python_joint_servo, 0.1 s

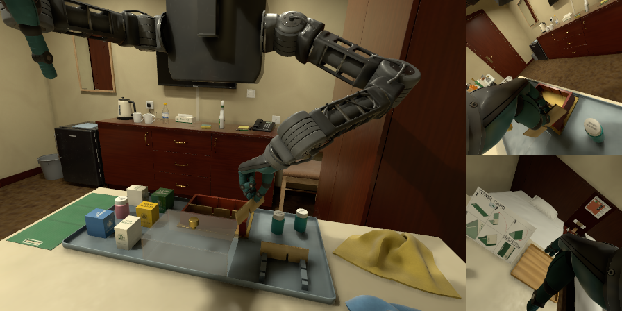R joints 90 33 -83 94 -122 79 -118, 629 -92 1213, 0 0 -100, 100 0 0, 96, tips 15 -12 123, 21 106 124, 4 106 125, -13 107 122. L joints 37 61 -68 110 101 -70 -87, 318 198 927, -7 -4 -100, 53 85 -7, 0, tips 15 -40 124, 23 -54 125, 7 -54 125, -11 -43 55. Torso joints 489. Camera 862 239 1204, -94 -18 -30, -20 98 4
right.servo_j([1.570, 0.572, -1.451, 1.638, -2.130, 1.375, -2.053])
right.gripper.move(0.096)
right.move_thumb(0.015, -0.012, 0.123)
right.move_index(0.021, 0.106, 0.124)
right.move_middle(0.004, 0.106, 0.125)
right.move_ring(-0.013, 0.107, 0.122)
left.servo_j([0.641, 1.065, -1.185, 1.921, 1.760, -1.215, -1.512])
left.gripper.move(0.000)
left.move_thumb(0.015, -0.040, 0.124)
left.move_index(0.023, -0.054, 0.125)
left.move_middle(0.007, -0.054, 0.125)
left.move_ring(-0.011, -0.043, 0.055)
torso.move(0.489)

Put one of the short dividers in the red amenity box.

left.servo_j([0.578, 1.120, -1.182, 2.027, 1.711, -1.048, -1.341])
left.move_thumb(0.016, -0.057, 0.117)
left.move_index(0.021, -0.045, 0.121)
left.move_middle(0.005, -0.046, 0.120)
left.move_ring(-0.011, -0.044, 0.055)
